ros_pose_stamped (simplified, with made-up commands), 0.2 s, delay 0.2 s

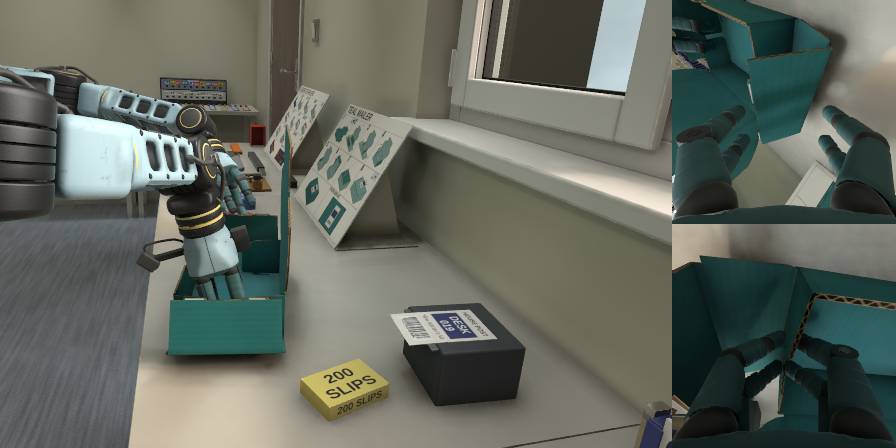R 503 -95 39, 25 -2 -97, 0 100 -2, 0, tips 18 -4 128, 19 9 128, -19 5 126, -19 -7 127. L 543 205 92, 34 -67 -67, 3 72 -70, 80, tips 19 48 131, 19 -48 131, -19 -48 131, -19 49 131. Base. Camera 455 -757 397, 27 91 -31, 96 -26 6
right_pose: {position: {x: 0.5026, y: -0.0955, z: 0.0392}, orientation: {x: 0.001, y: 0.992, z: -0.008, w: 0.128}}
right_gripper: {position: 0.0000}
right_thumb: {thumb_x: 0.0184, thumb_y: -0.0035, thumb_z: 0.1278}
right_index: {index_x: 0.0186, index_y: 0.0094, index_z: 0.1282}
right_middle: {middle_x: -0.0186, middle_y: 0.0054, middle_z: 0.1263}
right_ring: {ring_x: -0.0186, ring_y: -0.0075, ring_z: 0.1271}
left_pose: {position: {x: 0.5431, y: 0.2049, z: 0.0917}, orientation: {x: -0.049, y: 0.912, z: -0.374, w: 0.164}}
left_gripper: {position: 0.0798}
left_thumb: {thumb_x: 0.0186, thumb_y: 0.0478, thumb_z: 0.1311}
left_index: {index_x: 0.0186, index_y: -0.0482, index_z: 0.1312}
left_middle: {middle_x: -0.0186, middle_y: -0.0478, middle_z: 0.1312}
left_ring: {ring_x: -0.0186, ring_y: 0.0487, ring_z: 0.1307}
base: {forward: 0.0000, left: 0.0000, turn_left: 0.000}

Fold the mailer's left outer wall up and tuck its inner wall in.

right_pose: {position: {x: 0.5027, y: -0.0953, z: 0.0368}, orientation: {x: -0.001, y: 0.991, z: -0.010, w: 0.132}}
right_thumb: {thumb_x: 0.0179, thumb_y: 0.0125, thumb_z: 0.1178}
right_index: {index_x: 0.0186, index_y: -0.0157, index_z: 0.1142}
right_middle: {middle_x: -0.0186, middle_y: -0.0196, middle_z: 0.1083}
right_ring: {ring_x: -0.0186, ring_y: 0.0185, ring_z: 0.1101}
left_pose: {position: {x: 0.5606, y: 0.1937, z: 0.0779}, orientation: {x: -0.033, y: 0.906, z: -0.381, w: 0.180}}
left_gripper: {position: 0.0794}
left_thumb: {thumb_x: 0.0186, thumb_y: 0.0479, thumb_z: 0.1311}
left_index: {index_x: 0.0186, index_y: -0.0485, index_z: 0.1307}
left_middle: {middle_x: -0.0186, middle_y: -0.0485, middle_z: 0.1312}
left_ring: {ring_x: -0.0186, ring_y: 0.0491, ring_z: 0.1312}
